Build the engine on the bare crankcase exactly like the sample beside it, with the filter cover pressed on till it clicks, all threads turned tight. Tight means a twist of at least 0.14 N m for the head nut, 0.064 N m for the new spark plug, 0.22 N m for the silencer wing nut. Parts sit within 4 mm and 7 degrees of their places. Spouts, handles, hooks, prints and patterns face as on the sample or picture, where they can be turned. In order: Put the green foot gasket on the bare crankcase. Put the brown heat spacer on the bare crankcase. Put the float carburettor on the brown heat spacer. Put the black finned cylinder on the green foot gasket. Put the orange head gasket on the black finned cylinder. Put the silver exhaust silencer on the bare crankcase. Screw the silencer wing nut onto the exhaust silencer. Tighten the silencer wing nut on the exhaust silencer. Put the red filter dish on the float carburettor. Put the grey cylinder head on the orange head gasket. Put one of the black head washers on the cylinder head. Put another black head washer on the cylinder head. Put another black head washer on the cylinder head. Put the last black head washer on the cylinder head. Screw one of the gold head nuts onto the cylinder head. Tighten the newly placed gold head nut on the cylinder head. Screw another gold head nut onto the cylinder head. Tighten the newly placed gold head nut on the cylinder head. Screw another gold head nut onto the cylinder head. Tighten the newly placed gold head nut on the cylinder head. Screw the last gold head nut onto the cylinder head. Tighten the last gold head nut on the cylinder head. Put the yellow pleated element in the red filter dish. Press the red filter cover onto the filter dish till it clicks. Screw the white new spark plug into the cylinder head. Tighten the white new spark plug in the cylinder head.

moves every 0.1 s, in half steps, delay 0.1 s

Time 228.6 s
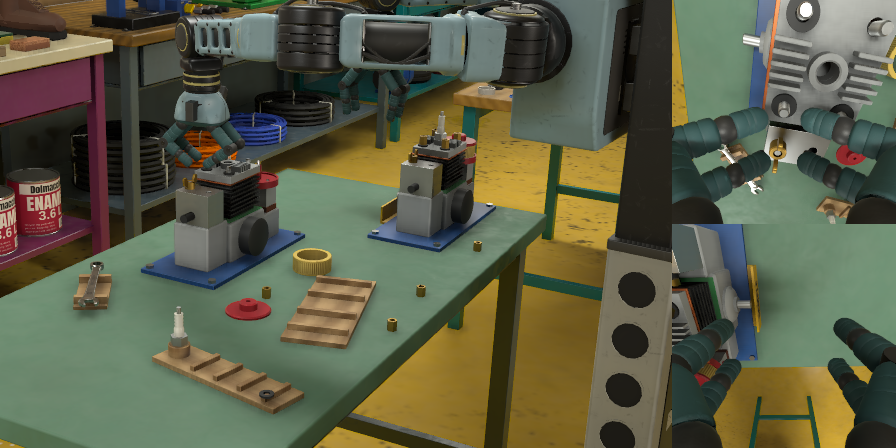C519 R519612749500600501411500545075t519455631i519546631m481546631r481455631e590556778 L447622675500600500596500471020t519518609i519482609m481483609r481518609e494558613

hold
hold
hold
L507490492500496500500t500502500i500498500m500497500r500502500
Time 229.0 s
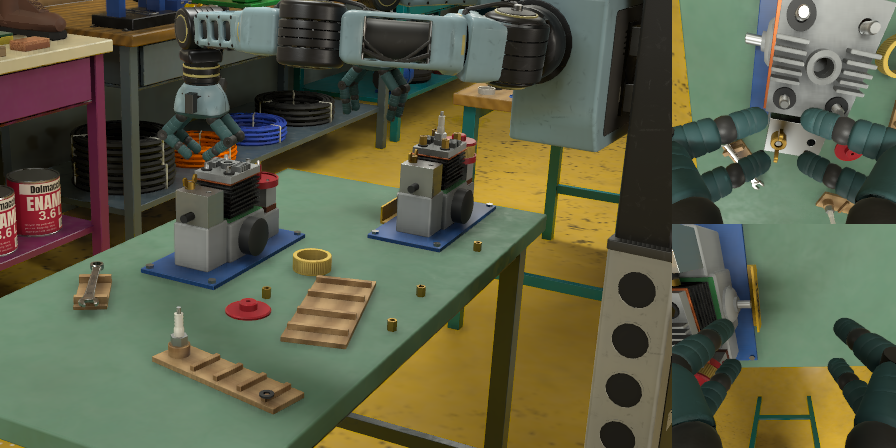C519 R519612749500600501411500545075t519455631i519546631m481546631r481455631e590556778 L447620675500600500596500471020t519518609i519482609m481483609r481518609e494556613

L511484482500492500500
L518486454500478500500
L527496425500464500500
L538510393500448500500
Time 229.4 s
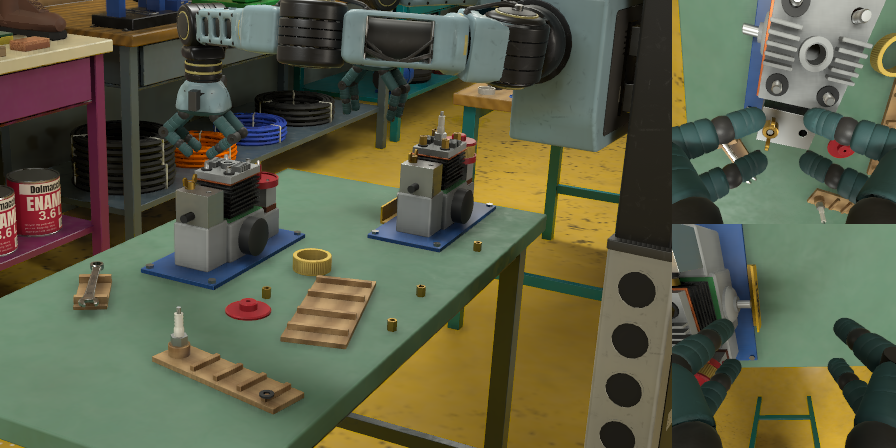C519 R519612750500600501411500545075t519455631i519546631m481546631r481455631e590556778 L449618669500600500598500481023t519520609i519480609m481480609r481519609e495555606

L545522372499438498500
L551528360499432498500
L553530356499430498500
L555530355499430498500
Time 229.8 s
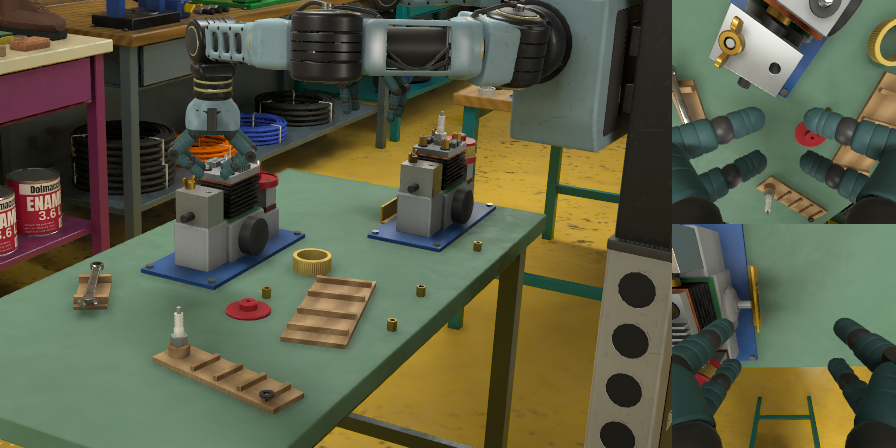C519 R519612749500600501411500545075t519455631i519546631m481546631r481455631e590556778 L455622650499600500599500513024t519520609i519480609m481480609r481520609e499556590

L555532355499430498500
L553532356499430498500
L553532356499430498500
L553532356499430498500
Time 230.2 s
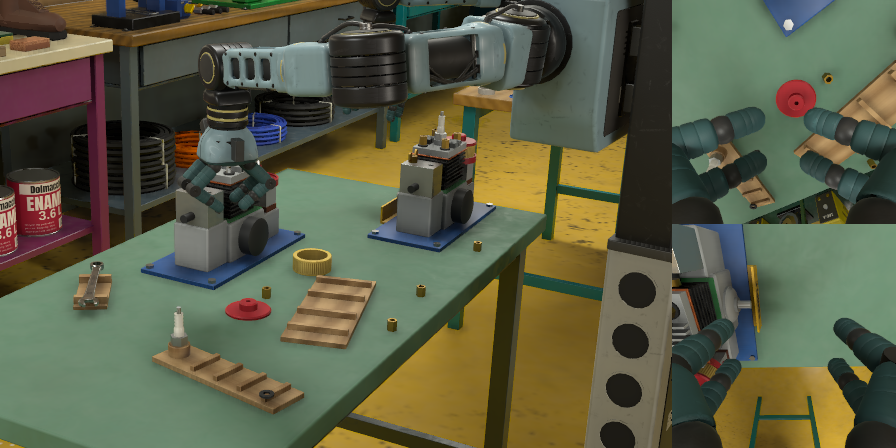C519 R519612749500600501411500545075t519455631i519546631m481546631r481455631e590556778 L463627625499600500586500551024t519520609i519480609m481480609r481520609e512560570

L553532356499430498500
L553530356499428498500
L553530356499430498500
L553530356499430498500e605508460
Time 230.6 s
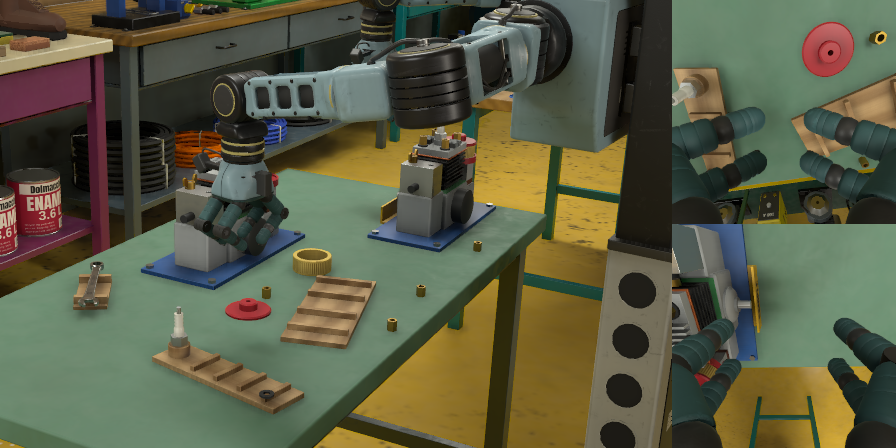C519 R519612749500600501411500545075t519455631i519546631m481546631r481455631e590556778 L472633601500600501558500581024t519520609i519480609m481480609r481520609e530562557

L553530356497430500500
L553534359498430501500
L553538359498432501500
L552544362500432500500e567504490
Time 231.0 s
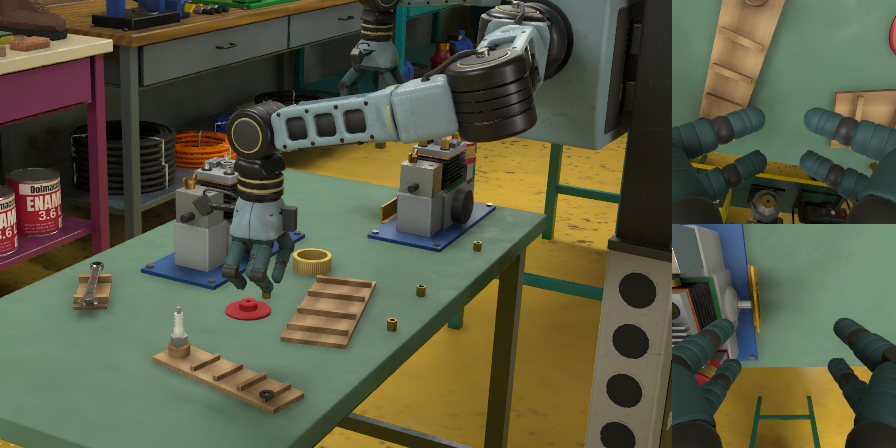C519 R519612749500600501411500545075t519455631i519546631m481546631r481455631e590555778 L481639574500600501516499599024t519520609i519480609m481480609r481520609e551562550

L549552367499436498500e551508495
L543560386497444500500e533512498
L533566411497456500500e517512500
L523558443498472501500
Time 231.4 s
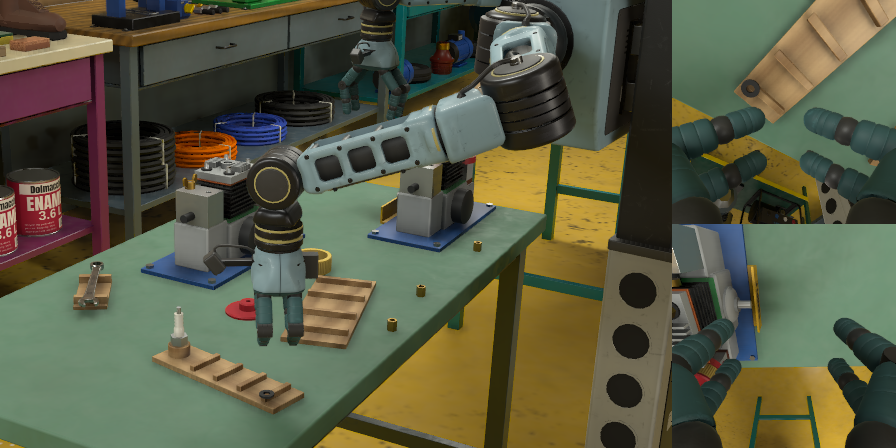C519 R519612749500600501411500545075t519455631i519546631m481546631r481455631e590556778 L487649554500600501482499598024t519520609i519480609m481480609r481520609e558564549

L513544471498486501500
L507526490
hold
hold
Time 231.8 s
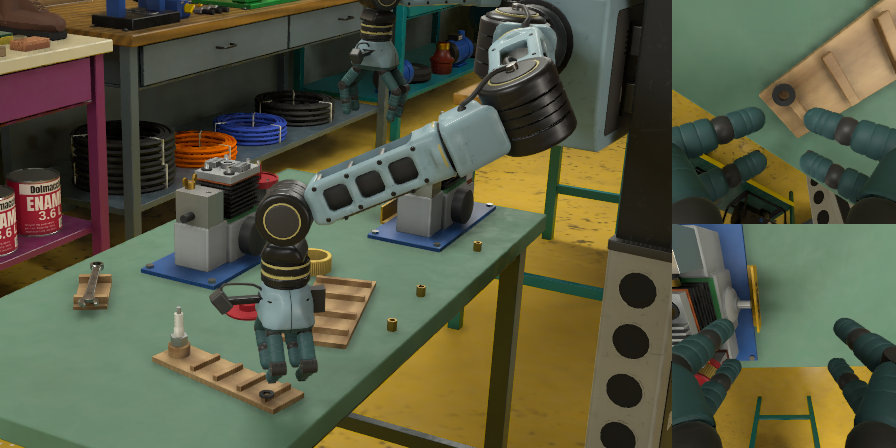C519 R519612749500600501411500545075t519455631i519546631m481546631r481455631e590556778 L489655550500600500476500597024t519520609i519480609m481480609r481520609e557565549

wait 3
L501498502
L500498503
hold
hold
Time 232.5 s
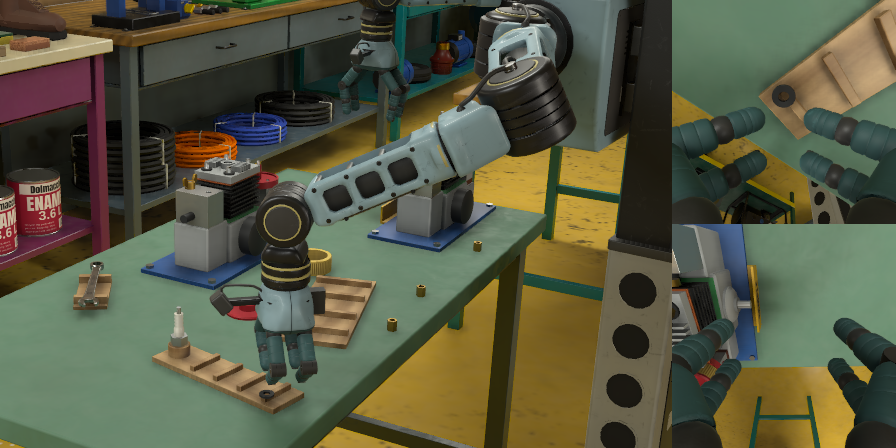C519 R519612749500600501411500545075t519455631i519546631m481546631r481455631e590556778 L489655550500600500476500597024t519520609i519480609m481480609r481520609e557565549

hold
L500504500
L500512500
L500522500
L502528499
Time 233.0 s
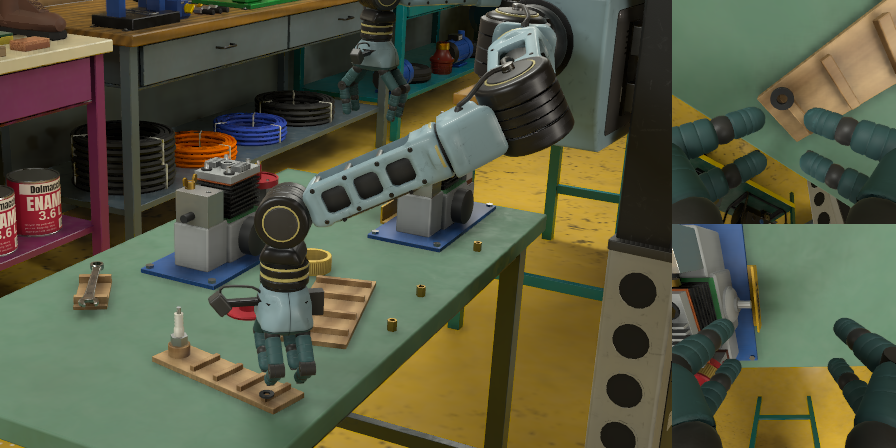C519 R519612749500600501411500545075t519455631i519546631m481546631r481455631e590556778 L488656550500600500476500597024t519520609i519480609m481480609r481520609e556565549

L502526499
L503520500
L503512500
hold
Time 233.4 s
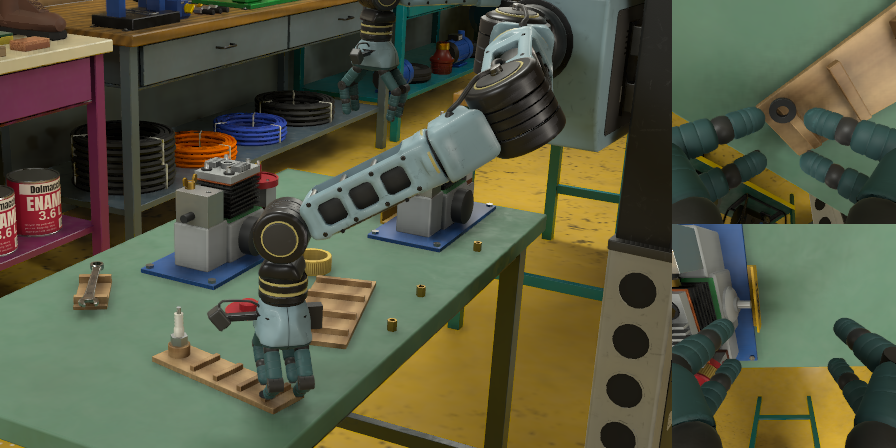C519 R519612749500600501411500545075t519455631i519546631m481546631r481455631e590556778 L488661550500600500476500597024t519520609i519480609m481480609r481520609e553566550

hold
hold
Lt500495500i500505500m500505500r500495500
hold
Li500505500
